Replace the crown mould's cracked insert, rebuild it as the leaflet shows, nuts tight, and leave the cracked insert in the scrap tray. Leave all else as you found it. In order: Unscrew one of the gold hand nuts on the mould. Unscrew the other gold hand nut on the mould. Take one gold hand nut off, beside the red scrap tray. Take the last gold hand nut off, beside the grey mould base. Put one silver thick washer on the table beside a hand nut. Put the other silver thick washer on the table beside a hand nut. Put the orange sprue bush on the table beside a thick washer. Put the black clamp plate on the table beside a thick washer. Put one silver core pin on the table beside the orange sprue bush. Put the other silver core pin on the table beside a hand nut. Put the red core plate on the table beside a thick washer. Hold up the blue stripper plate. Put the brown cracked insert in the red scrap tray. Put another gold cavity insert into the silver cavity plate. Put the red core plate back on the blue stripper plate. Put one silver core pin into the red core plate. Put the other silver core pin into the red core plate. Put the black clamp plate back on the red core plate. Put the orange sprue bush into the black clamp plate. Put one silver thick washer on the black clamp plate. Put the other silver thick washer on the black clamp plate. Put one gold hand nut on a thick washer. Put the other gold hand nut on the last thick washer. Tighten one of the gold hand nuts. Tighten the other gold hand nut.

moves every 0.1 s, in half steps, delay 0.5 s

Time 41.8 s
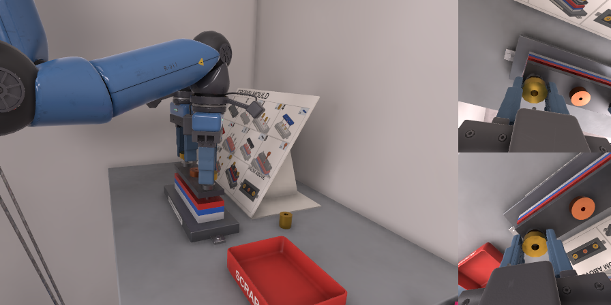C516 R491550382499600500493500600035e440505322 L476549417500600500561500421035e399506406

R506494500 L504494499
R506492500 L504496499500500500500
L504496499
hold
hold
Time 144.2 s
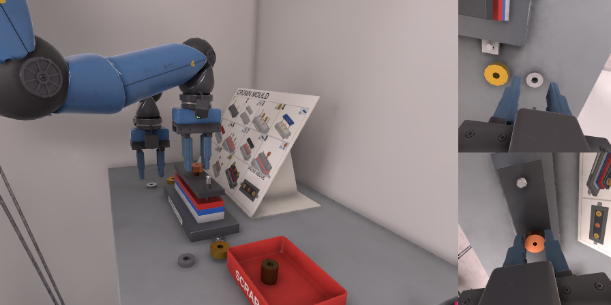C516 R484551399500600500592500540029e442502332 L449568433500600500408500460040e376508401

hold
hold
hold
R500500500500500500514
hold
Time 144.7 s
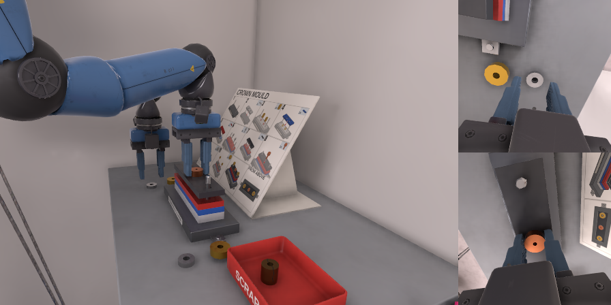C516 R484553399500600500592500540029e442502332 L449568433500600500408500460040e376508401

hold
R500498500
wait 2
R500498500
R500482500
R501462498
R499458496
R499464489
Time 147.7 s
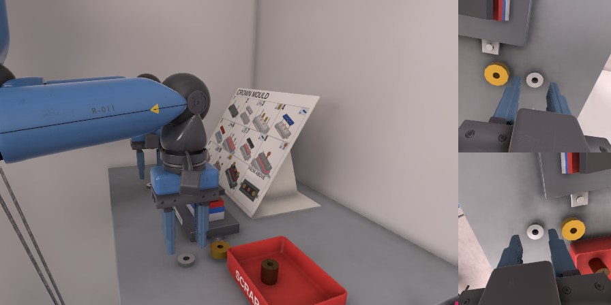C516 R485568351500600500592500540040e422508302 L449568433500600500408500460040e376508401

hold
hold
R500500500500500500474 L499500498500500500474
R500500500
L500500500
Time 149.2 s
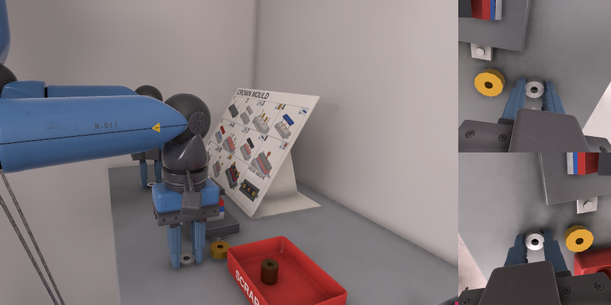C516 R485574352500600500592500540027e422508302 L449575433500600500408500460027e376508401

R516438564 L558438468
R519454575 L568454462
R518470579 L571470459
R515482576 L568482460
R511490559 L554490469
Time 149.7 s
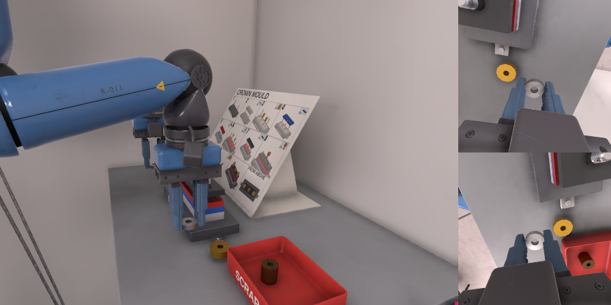C516 R486555358501600500592499540027e427508307 L454555430501600501408501460027e381508403

R508494539 L534496480
R503496519 L515498490
hold
R498500499
hold
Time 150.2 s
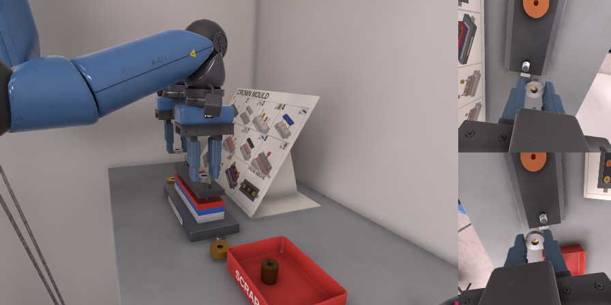C516 R491546376500600499592500540027e438506319 L471546420500600500408500460027e395507406

hold
hold
L500500500
R500502500 L501502498
R500506500502500499500 L501506498499500498500
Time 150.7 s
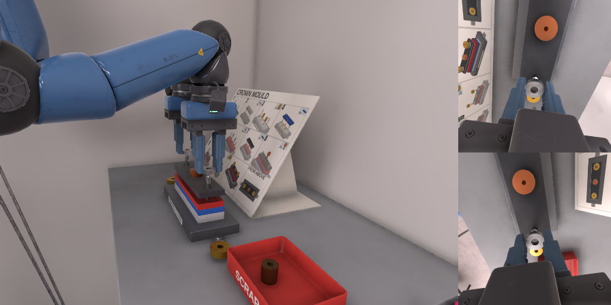C516 R492545382500600500592500540027e441505323 L476546417500600500408500460027e399506406

R500508500507500498500 L500508500498500493500
R499510498509500496500 L498508499496500491500
R499510498509500496500 L498508499498500491500
R499508498507500498500 L498508501498500493500
R499508498504500499500 L498508501
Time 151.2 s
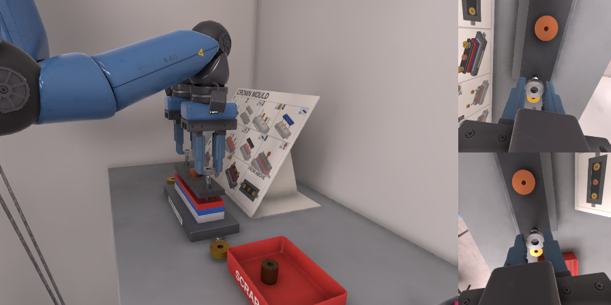C516 R492546382500600500592500540027e441505323 L476546417500600500408500460027e399506406

R499510498 L498510501499500498500
R499512496 L496512501
R499512496 L495510503
R499510496 L495510503
R499508496496500501500 L498510501503498505500
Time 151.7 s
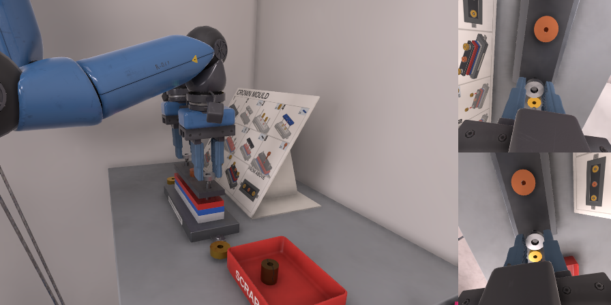C516 R492548381503600507591495540027e438506319 L476548417507600497409505460027e395507406

R501508498491500502500 L499508502504498509500
R500508500489500503500 L502506501505500512500
R500506500489502503500 L500506500504500509500
R502504501493500502500 L500504500502500507500
R499502502498500501500 L500502500
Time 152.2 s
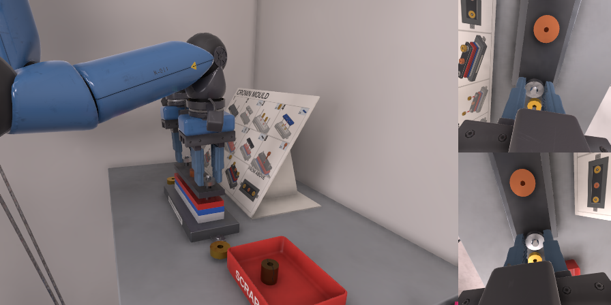C516 R492551382503600509591494540027e437506318 L476551417508600496409506460027e394507405

hold
hold
R500498500500500500513 L500500500500500500513
hold
hold
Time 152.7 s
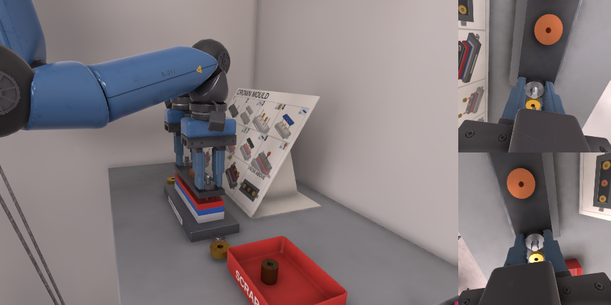C516 R492553382500600501591499540027e440505321 L476553417500600500409500459027e397506406

R500500500
hold
hold
hold
R500488500 L500486500
R500468500 L498468499
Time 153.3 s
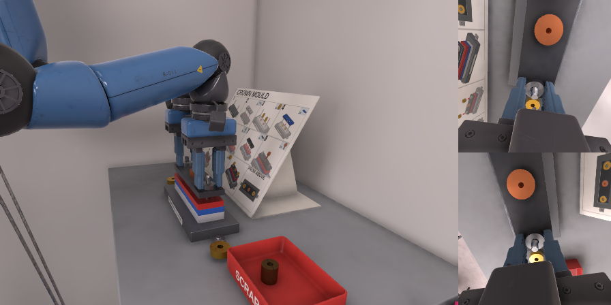C516 R492553382500600500592500540040e440505322 L476553417500600500409500459037e398506406

R502462492 L497462505
R503468480500500500504 L490470514500500500504
R509482457 L476482535
R519492428498500501507 L459492562500500500507
R522508417 L453506570
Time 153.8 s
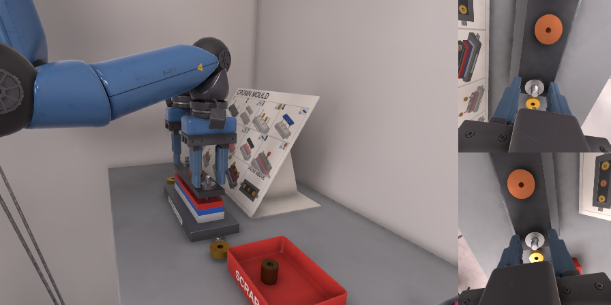C516 R492550382500600501592500540040e440505322 L476550417500600500409500459040e398506406

R520526423500500500500 L458524565
R516550440 L468550552
R511576459 L476578535
R507578475 L486580521
R503562488 L496562509502500501500
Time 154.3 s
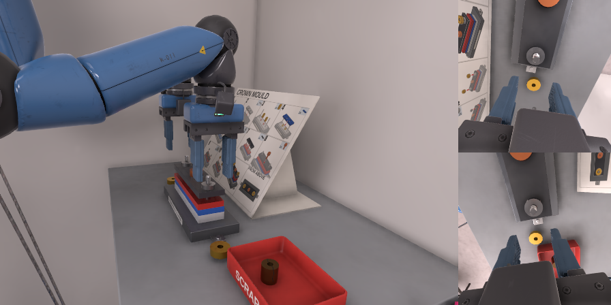C516 R495545370500600500592500540047e439506318 L469546428500600499409500459047e395507407

R501536498 L499536504
R500512500
L498502499
hold
hold
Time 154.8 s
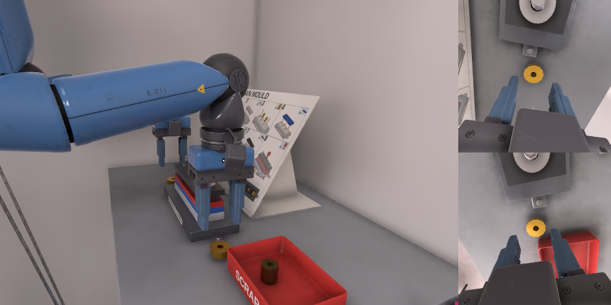C516 R498562357499600500592501540047e434507311 L462562438500600499409500459047e389507407

R500500500
R500504500 L502502499
R500514500 L502512499
R502524499 L502524499
R502526499 L502526499
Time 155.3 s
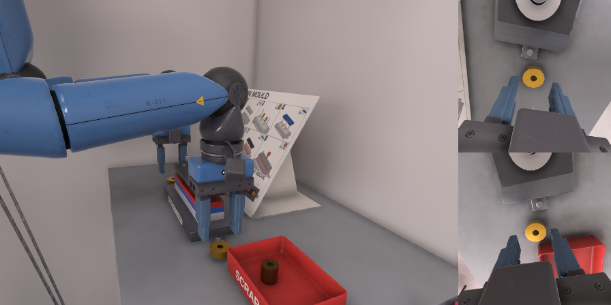C516 R498565357500600500592500540047e433507311 L462565439500600500409500459047e389507407

R501526498 L502526499
R500526500 L500526500
R500524500500500500475 L500524500500500500475
R500514500 L500514500
hold
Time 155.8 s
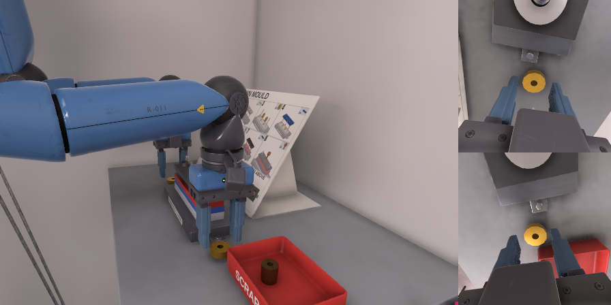C516 R499570357500600500592500540047e434507311 L463570438500600500409500459047e390507407

hold
L498498499
hold
R500494500 L500494500
R500478500 L500476500
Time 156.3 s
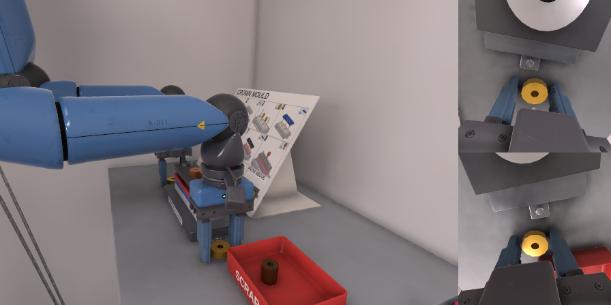C516 R499575357500600500592500540037e434507311 L463575438500600500409500459047e390507407

R499456502 L501452498
R498430506 L503426495
R495414511500496500500 L505410489500496500500
R492410521500488500500 L511412482500480500500
R491416533500476500500 L514426477500462500500
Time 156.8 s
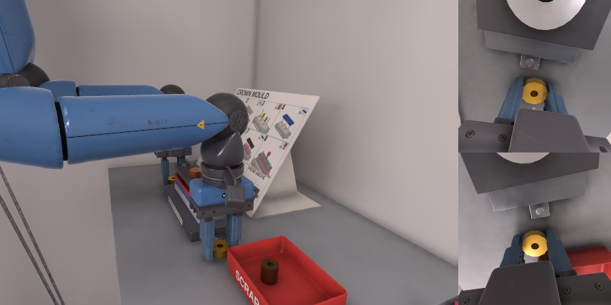C516 R499573357500600500592500540035e434507311 L463572438500600500409500459033e390507407

R488438546499460502500 L516448477499444502500
R485462558499448502500 L517468475498436501500
R480482569500442500500 L517480475498436499500
R479494573500440500500 L518488472500436500500
R482498559500452500500 L519494466500430500500
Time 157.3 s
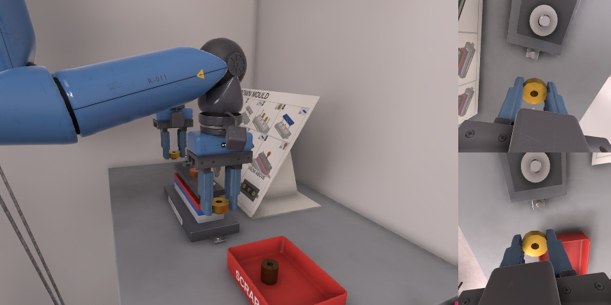C516 R498553360501600500589499546035e434507312 L465552435500600500414501450033e391507407

R487498540502468501500 L522498462500422500500
R493498519502484501500 L525498459500420500500
L523498460500424500500
L518498470501440498500
L514498479499458498500
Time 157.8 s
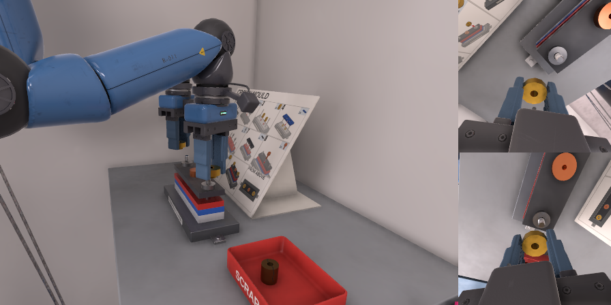C516 R492545379500600499552501586035e440505322 L470545427500600500465500406033e395507407

L505500489498478499500
hold
hold
hold
hold
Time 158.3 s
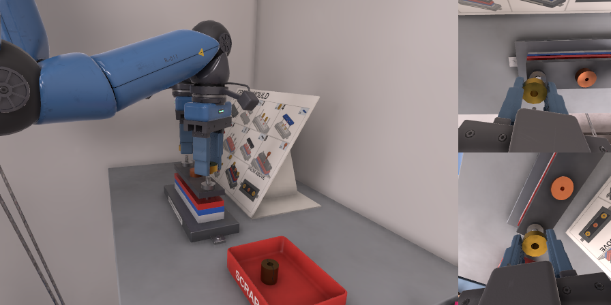C516 R492545382500600500546500589035e441505323 L476545418500600501523501403033e399506406

L500498500
L498498499
hold
hold
hold
L501500498
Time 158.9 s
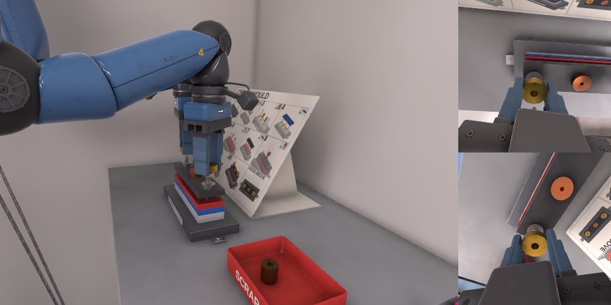C516 R492545382500600500546500589035e441505323 L476545417500600500529500404033e399506406

R501502498 L501502498
R501506498 L500504500
R498506499 L498506499
R498506499 L498508499
R500508500 L500508500
R500508500 L500508500
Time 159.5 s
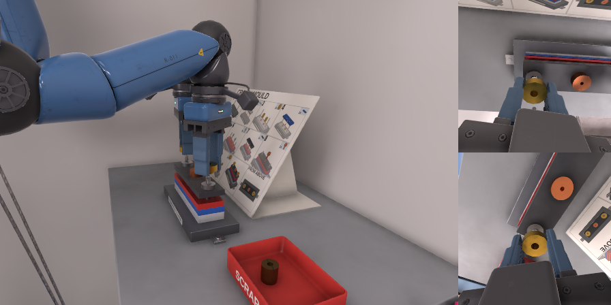C516 R492545382500600500546500589035e441505323 L476546417500600500529500404033e399506406

R500506500 L500506500
R500506500 L500506500
R498508499 L500508500
hold
hold
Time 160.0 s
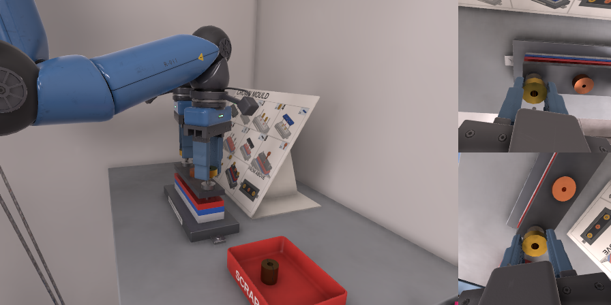C516 R492548382500600500546500589035e440505322 L476548417500600500529500404033e399506406

R501498498500504500500 L501500498500504500500
R501498498500524500500 L501500498500524500500
R500498500500550500500 L501500498500550500500
R500500500500580500500 L500500500500580500500
R500500500500604500500 L500500500500604500500
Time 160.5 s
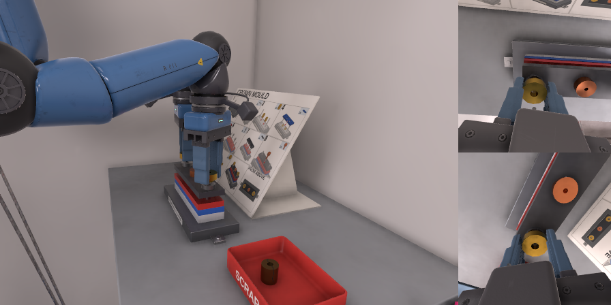C516 R492550382500600500546500589035e440505322 L476550417500600500529500404033e398506406

R501500498500612500500 L500502500500612500500
R501500498500614500500 L500502500500614500500
R501500498500614500500 L500502500500614500500
R501500498500614500500 L500502500500614500500
R499500498500614500500 L500502500500614500500
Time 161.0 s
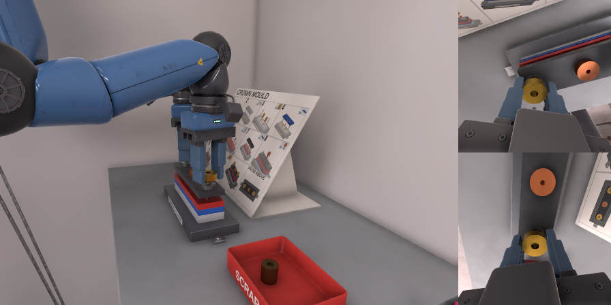C516 R492550382500600500582500557035e440505322 L476550417500600500481500402033e398506406

R499500498500614500500 L500502500500614500500
R499500498500614500500 L500502500500614500500
R499500498500614500500 L500502500500614500500
R498500499500614500500 L500502500500614500500
R498500499500610500500 L500502500500610500500
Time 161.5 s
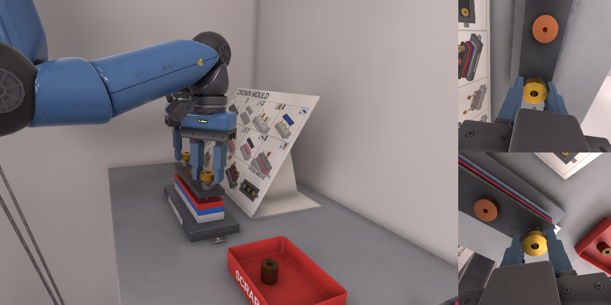C516 R492550382500600500583500444035e440505322 L476550417500600500401500483033e398506406

R498500499500590500500 L500502500500590500500
R498500499500564500510 L501502498500564500510
R498500499500536500508 L501502498500534500500
L501500498500512500500
R500498500 L500500500
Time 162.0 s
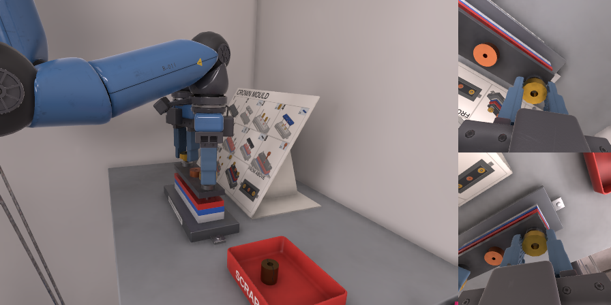C516 R492550382501600500488500401035e440505322 L476550417500600500439500579033e398506406

hold
hold
hold
hold
hold
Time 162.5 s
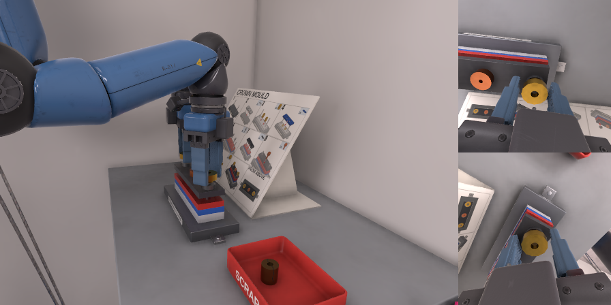C516 R491550382500600500458500409043e440505322 L476550417500600500467500594043e398506406

R501500498500478500500 L500500500500478500500
R501500498500452500500 L500500500500452500500
R500500500500426500500 L500498500500426500500
R500500500500406500500 L500498500500406500500
R500500500500398500500 L500500500500398500500
R498498499500396500500 L500500500500396500500
R498498499500396500500 L500500500500396500500
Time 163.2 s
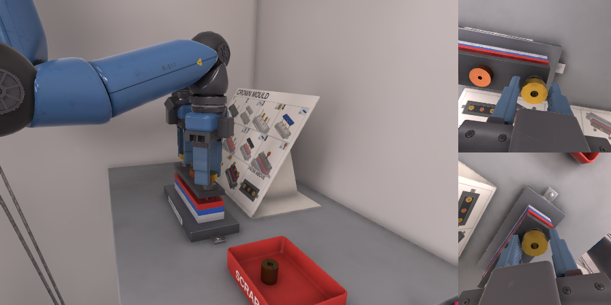C516 R492550381501600500470500405043e440505322 L476550417500600500455500589043e398506406

R500500500500396500500 L501500498500396500500
R500500500500396500500 L501500498500396500500
R500500500498396499500 L500498500500396500500
R500500500498396499500 L498498499500396500500
R499500502500396500500 L498500499500396500500
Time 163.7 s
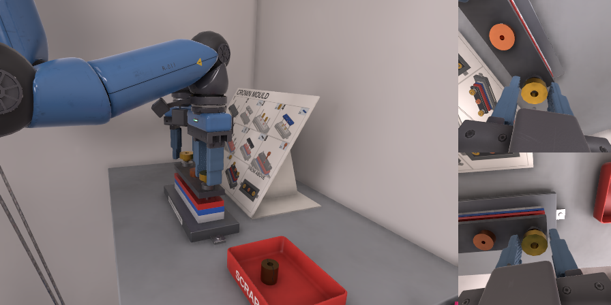C516 R492550381500600501558500418043e440505322 L476550417500600500402500518043e398506406

R500498500500396500500 L500500500500396500500
R500498500500396500500 L500500500500396500500
R500500500500396500500 L500500500500396500500
R500500500500396500500 L500500500500396500500
R498500499500396500500 L500498500500396500500
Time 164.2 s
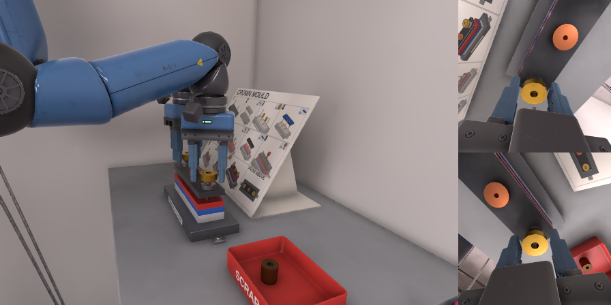C516 R492550382500600500600500505043e440505322 L476550417500600500432500427043e398506406

R498500499500396500500 L500498500500396500500
R500500500500396500500 L500500500500396500500
R500498500500400500483 L498500499500400500483
R501498498500420500500 L500500500500418500500
R501500498500442500500 L500500500500442500500
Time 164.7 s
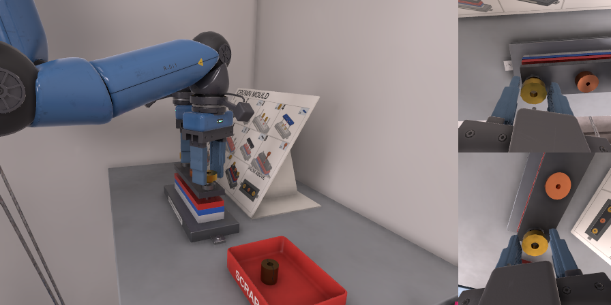C516 R492550382500600500549500587043e440505322 L476550417500600500526500403043e398506406

R500500500500470500500 L500498500500470500500
R500500500500496500500 L500498500500496500500
R500500500500524500500 L500500500500524500500
R500502500500552500500 L500500500500552500500
R500502500500582500500 L500500500500582500500
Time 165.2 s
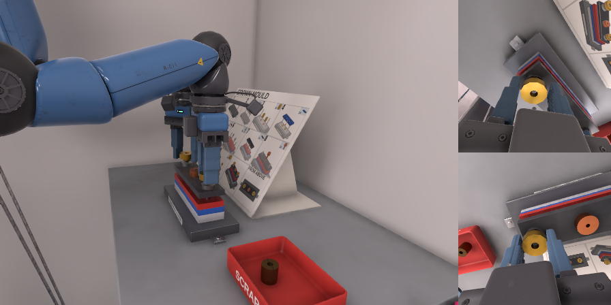C516 R492550382500600500463500593035e440505322 L476550417500600500591500459043e398506406

R500502500500604500500 L500502500500604500500
R500502500500614500500 L501502498500614500492
R501502498500616500500 L501502498500616500500
R500502500500616500500 L501502498500616500500
R500502500500616500500 L501502498500616500500
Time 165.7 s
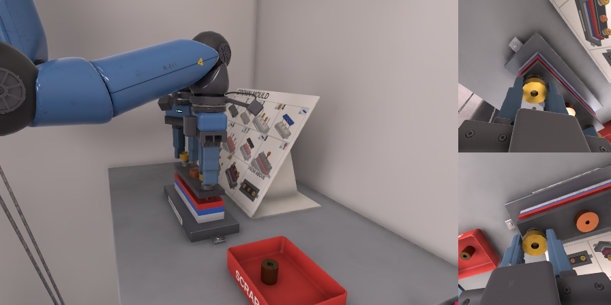C516 R492550382500600500483500599034e440505322 L476550417500600500581500441033e398506406

R500502500500616500500 L501502498500616500500
R500502500500616500500 L501502498500616500500
R500502500500616500500 L501502498499616502500
R500502500500616500500 L501502498499616502500
R501502498500616500500 L501502498500616500500
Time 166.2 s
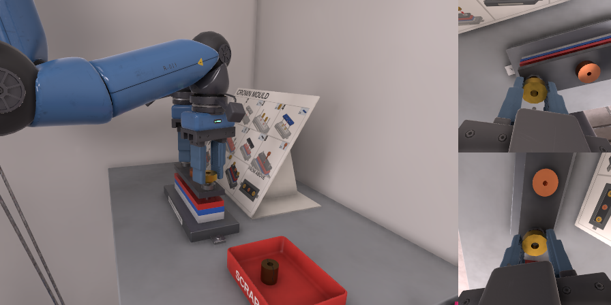C516 R492550382500600500586500551034e440505322 L476550417500600500474500403033e398506406

R499502498500616500500 L501502498500616500500
R498502499500616500500 L501502498499616502500
R498502499500614500500 L501502498499616502500
R498502499500614500500 L501502498500616500500
R498502499500612500500 L501502498500612500500
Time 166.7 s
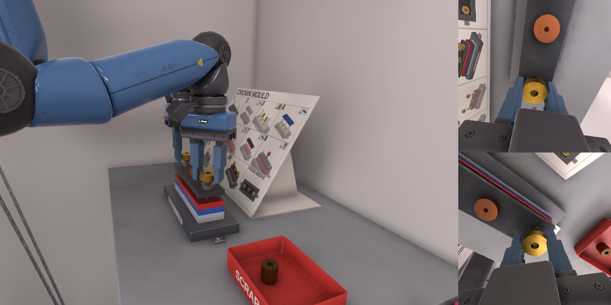C516 R492550382500600500589500454034e440505322 L476550417500600500404500471033e398506406

R498502499500592500500 L501502498499592502500
R498502499500566500510 L501502498500566500510
R498502499500534500508 L501502498500534500500
R498500499500510500500 L501500498499512502500
hold
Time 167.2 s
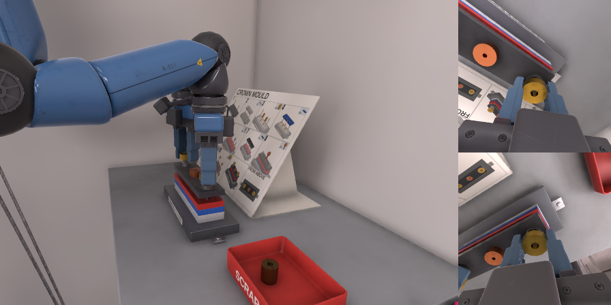C516 R492550382500600500498500400034e440505322 L476550417500600500432500573033e398506406

R500500500500500500500
hold
hold
hold
hold
